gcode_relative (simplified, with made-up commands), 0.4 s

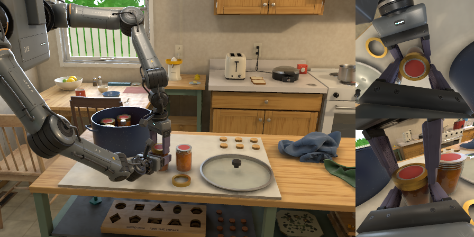R 489 106 68, 43 88 -21, 90 -44 0, 68. L 487 103 112, 0 0 -100, -62 78 0, 73. Base. Camera 536 -1072 665, 2 94 -34, 100 -2 0

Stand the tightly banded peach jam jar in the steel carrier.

T1 G91 G1 X0.1 Y0.3 Z0.1 A-0.4 B0.0 C5.0 S58.2
T2 G91 G1 X-0.1 Y0.1 Z0.3 A0.0 B-0.1 C-3.3 S63.2
